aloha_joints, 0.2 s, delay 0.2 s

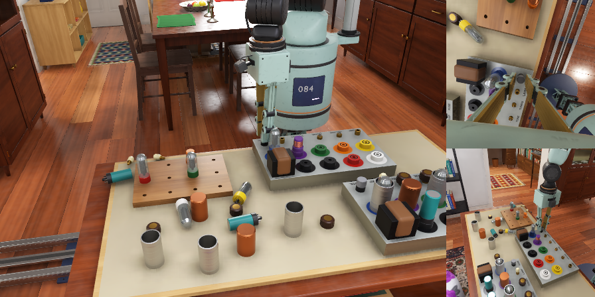R joints 29 36 131 0 13 -124, 527 -273 97, 0 0 -100, -100 -9 0, 30. Torso joints 154. Base. Camera 1453 -517 617, -85 11 -52, 15 99 -3
[0.503, 0.623, 2.288, -0.003, 0.230, -2.156, 0.17, 0.154, 0.000, 0.000, 0.000]

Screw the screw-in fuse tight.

[0.503, 0.622, 2.291, -0.004, 0.227, -2.156, 0.08, 0.154, 0.000, 0.000, 0.000]
